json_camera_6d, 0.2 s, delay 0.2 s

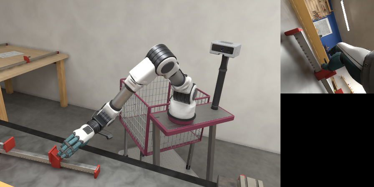R -297 244 892, -71 69 -15, 2 -20 -98, 54, tips 24 37 125, 21 106 124, 4 106 125, -12 50 118. Camera 667, 6 -91 -41
{"arm": {"position": [-0.297, 0.244, 0.892], "rotation": [0.708, 0.694, -0.128, 0.016, -0.198, -0.980], "gripper": 0.054, "thumb": [0.024, 0.037, 0.125], "index": [0.021, 0.106, 0.124], "middle": [0.004, 0.106, 0.125], "ring": [-0.012, 0.050, 0.118]}}

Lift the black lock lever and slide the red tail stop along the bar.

{"arm": {"position": [-0.304, 0.254, 0.873], "rotation": [0.743, 0.647, -0.168, -0.019, -0.232, -0.973], "gripper": 0.054, "thumb": [0.024, 0.037, 0.125], "index": [0.021, 0.106, 0.124], "middle": [0.004, 0.106, 0.125], "ring": [-0.012, 0.051, 0.118]}}
